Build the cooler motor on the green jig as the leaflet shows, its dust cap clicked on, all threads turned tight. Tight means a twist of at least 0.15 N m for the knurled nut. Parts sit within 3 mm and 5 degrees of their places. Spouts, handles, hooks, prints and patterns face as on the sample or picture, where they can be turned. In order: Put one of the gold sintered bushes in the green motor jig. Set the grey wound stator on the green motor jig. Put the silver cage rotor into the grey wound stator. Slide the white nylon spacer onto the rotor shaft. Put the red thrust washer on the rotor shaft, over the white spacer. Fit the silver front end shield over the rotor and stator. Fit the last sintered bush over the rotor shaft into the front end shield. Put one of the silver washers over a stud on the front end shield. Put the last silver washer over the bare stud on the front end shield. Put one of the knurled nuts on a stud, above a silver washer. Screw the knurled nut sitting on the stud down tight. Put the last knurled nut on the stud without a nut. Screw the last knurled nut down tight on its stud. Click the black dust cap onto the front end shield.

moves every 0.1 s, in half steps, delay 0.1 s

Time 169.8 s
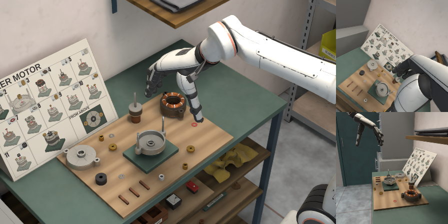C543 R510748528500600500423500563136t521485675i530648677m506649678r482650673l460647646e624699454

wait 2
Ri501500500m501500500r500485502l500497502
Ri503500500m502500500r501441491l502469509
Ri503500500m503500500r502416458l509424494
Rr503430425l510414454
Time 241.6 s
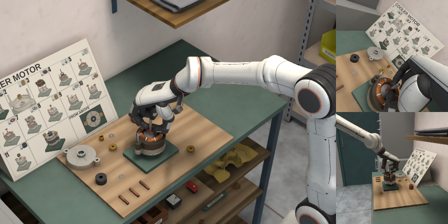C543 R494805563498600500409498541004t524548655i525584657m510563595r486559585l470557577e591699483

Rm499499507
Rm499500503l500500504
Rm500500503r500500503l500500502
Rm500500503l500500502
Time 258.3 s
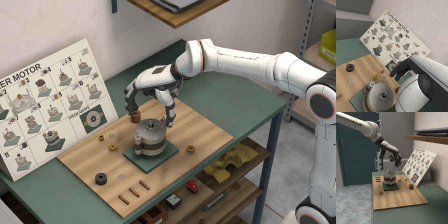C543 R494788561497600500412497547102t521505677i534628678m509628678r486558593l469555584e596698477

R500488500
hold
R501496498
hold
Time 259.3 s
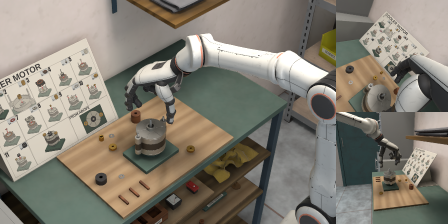C543 R494784561497600500412498547100t522499677i530636679m507605669r486558593l469555584e596698476

Ri493510497m502471450
Rm501493476
Rm501498491
Rm500500494
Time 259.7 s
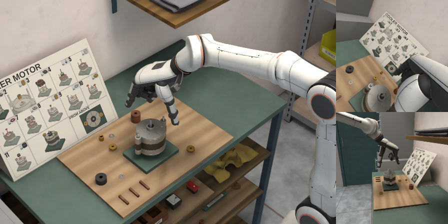C543 R494784561497600500412498547097t521485675i522644678m508562612r486558593l469555584e596698476

hold
hold
R500486500t500505502i500501500
R495472503500498500500t500512502i500496500
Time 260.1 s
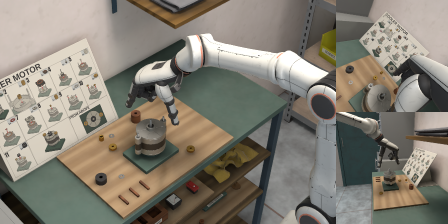C543 R494784561497600500412498547096t521485675i522643678m508562606r486558593l469555584e596698476

R476462511500494500500t500516501i500490500
R453464521500488500500t500512500i500489500
R428482530500484500500t500509500i500490500
R413504536500480500500t500511500i500489500
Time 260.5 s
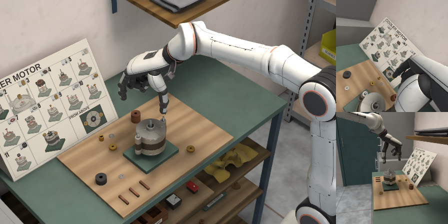C543 R486777564498600500409498541074t522501677i522632678m508562606r486558593l469555584e593699480

R409528538502480501500t500512500i500489500
R415546537500482503500t500510500i500490500
R427562531500484503500t500510500i500489497
R436576529502484504500t500509496i500489491
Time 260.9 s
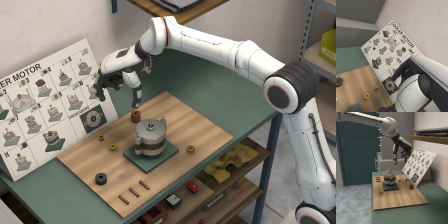C543 R467784573499600499404499527055t522514677i522618678m508562606r486558593l469555584e576707495

R449584523502488504500t500509491i501488484
R458590518502492504500t501510483i502489482
R470590512502494504500i502490488
R480590509502494504500t500503491i501490495
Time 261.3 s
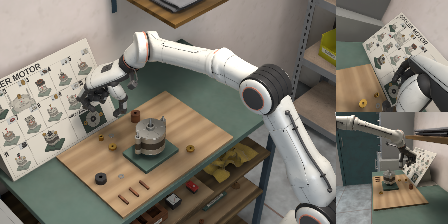C543 R455803577499600500402499518032t522528664i523601659m508562606r486558593l469555584e565717505

R489578507t501506493i501491499
R496560502t502512495
R500544500i501495500
R500534500t501507499
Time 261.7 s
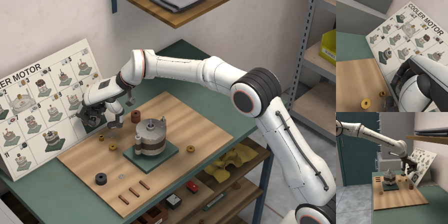C543 R453819578498600500401498516018t524538655i525591657m508562605r486558593l469555584e560723510

R502526501t500502500
R503518500
R503512500t500502500
R500504500t500499500i500498499
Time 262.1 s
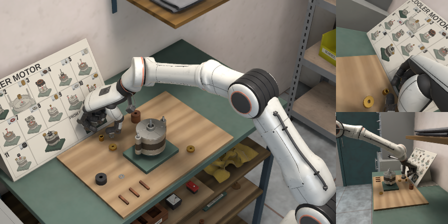C543 R453824578497600500401497516013t524542655i525589657m508562605r486558593l469555584e559725511

R500502500t500502499i500496498m500500499r500500499l501500499
R501498498t500502500i499499500m501500500r500499500l501500501
Rt500503499i500498499l501500500
Rt500501500i500501500m500500501r500500501l500500501
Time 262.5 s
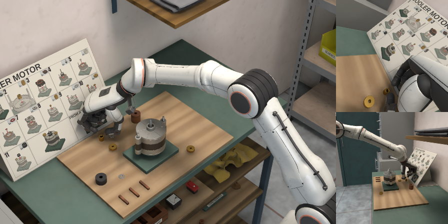C543 R453825578497600500401497516009t524544654i525588656m509562605r486557593l470555584e559725511

R503500500i500501500
R501506498t500500501
R501514496
R501518493
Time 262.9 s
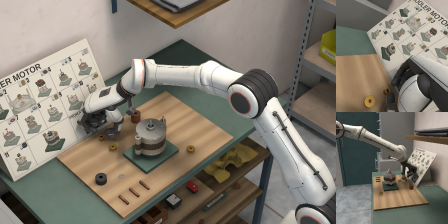C543 R453825578497600500401497517009t524544654i525588656m509562606r486557594l470555585e558725511

R501516496
R501512498
R501508498
R501506498
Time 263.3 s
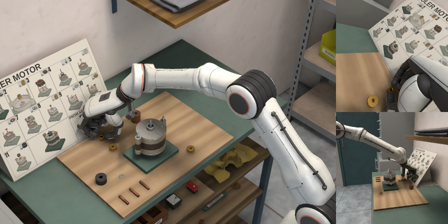C543 R452829578497600500401497516009t524545655i525588656m509562606r486557594l470555585e558726511

hold
hold
R503498500
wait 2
Rt500503500i500498500
Rt500505500i500495500
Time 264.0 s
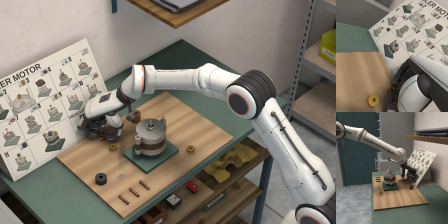C543 R452830578497600500401497516009t524545655i525588656m509562606r486557594l470555585e557726512

Rt500505500
Ri501495500
Rt500499500i501495500
Rt500500499i500498499m500500499r500500499l500500499
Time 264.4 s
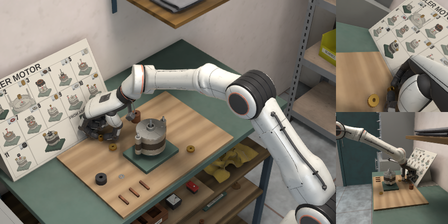C543 R452830578497600500401497516002t524549655i526584657m509561605r486557594l470555585e557726512

Rt500503498i500498498m500500496r500500496l501501497
Rt501505497i500498497m500499495l501501496
Rt501504498m500500495r500500496l501501496
Rt501505499i501496499m500500495r500500496l501501496
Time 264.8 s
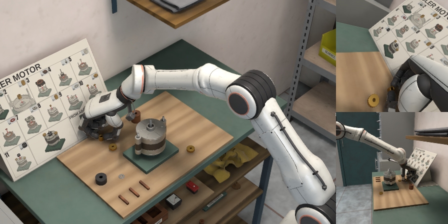C543 R452830578497600500401497516001t524550654i526583655m509561601r486557590l470556581e557726512

Rm500500495r500500496
Rm500500496r500501496l500501497
Ri501495498m500500496r500501496l500501497
R501496498m500500496r499501496l500501497
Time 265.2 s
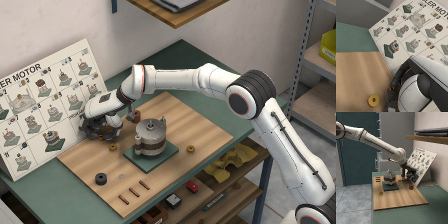C543 R452830578497600500401497516000t524550654i526583656m509561595r486558585l470557577e557726512

R501490498t501505498i500495498m500501496r499501496l500501497
R503484500
R503474500m500502498r500502497l500501498
R506464499
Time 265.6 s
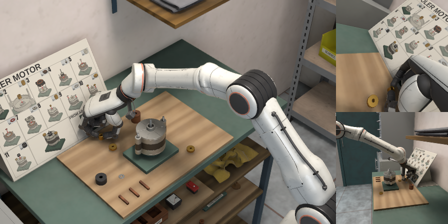C543 R452828578497600500401497516001t524550654i526582656m509562591r486559581l469559574e558726511

R514442496
R529424490m500501499r499502499l500500499
R545412485500502500500
R559414480498504499500
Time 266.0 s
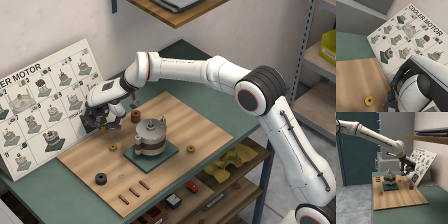C543 R456815576496600501401496517002t524550654i526582656m509564589r486561579l469559572e562720508

R563422478498504499500
R567432477498504499500
R567440477
R567444477500502497500
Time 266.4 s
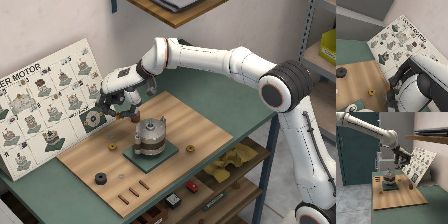C543 R470799571496600501402496520002t524550654i526582656m509564589r485561579l468559572e574709499

R564452477498504496500
R561460477
R560466479498502499500
R559470480498504499500
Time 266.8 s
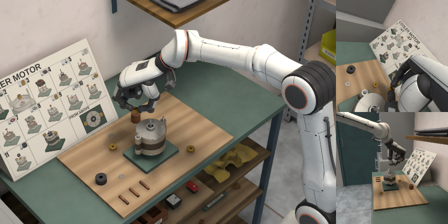C543 R483789567496600501403496522002t524550654i526582656m509564589r485561579l468559572e585702489

R552480483
R541492487
R526502490
R512506494498502499500
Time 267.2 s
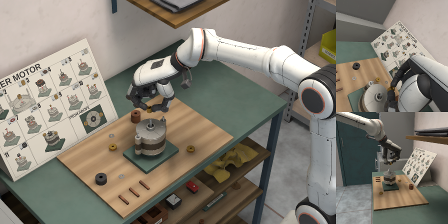C543 R493786563496600501403496524002t524550654i526582656m509564589r485561579l468559572e593699482

hold
R503502500500500497500
hold
R501498498
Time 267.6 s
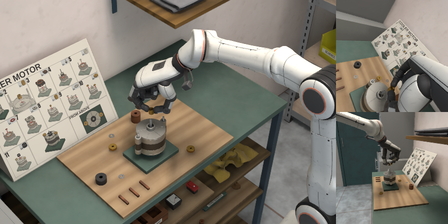C543 R494787563497600501403497525002t524550654i526582656m509564589r485561579l468559572e593699482

R501498498
R499510494
R499520492
R499522494
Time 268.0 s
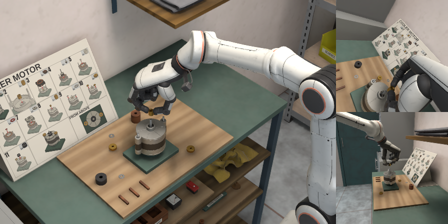C543 R494788562498600500403498525002t524550654i526582656m509564589r485561579l468559572e593699482

R501518498
R501512498
hold
R503500500
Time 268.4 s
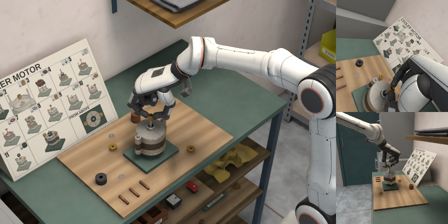C543 R494792562498600501403498525002t524550654i526582656m509564589r485561579l468559572e592699482

hold
R504500498
R502500497
hold
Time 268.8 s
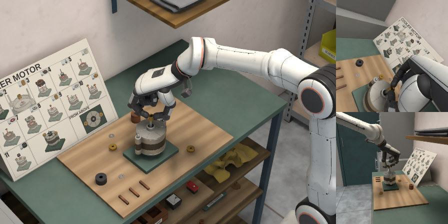C543 R494792562498600501403498525002t524550654i526582656m509564589r485561579l468559572e592699482

R498500499
hold
R502500501
R503508500
